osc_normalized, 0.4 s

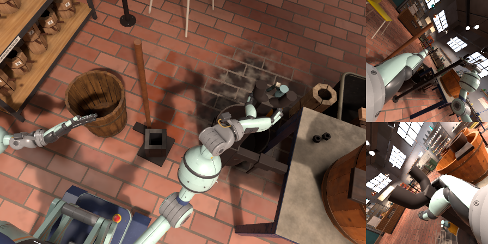R 742 -494 1049, 99 0 -11, 0 -100 -2, 55, tips 15 12 124, 21 82 125, 4 82 125, -13 86 122. L 468 47 800, -10 -100 0, -99 10 3, 28, tips 55 -104 75, 26 -140 101, 5 -154 102, -18 -145 97. Camera 291 -354 1719, 39 8 -92, 36 -93 7

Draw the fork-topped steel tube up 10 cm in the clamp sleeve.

[-0.001, 0.000, 0.017, 0.000, 0.000, 0.000, 0.12, 0.000, 0.026, 0.000, 0.000, -0.038, 0.000, 0.000, -0.038, 0.000, 0.000, -0.037, 0.000, 0.000, 0.000, 0.000, 0.000, 0.000, 0.000, 0.40, 0.000, 0.000, 0.000, 0.000, 0.000, 0.000, 0.000, 0.000, 0.000, 0.000, 0.000, 0.000]
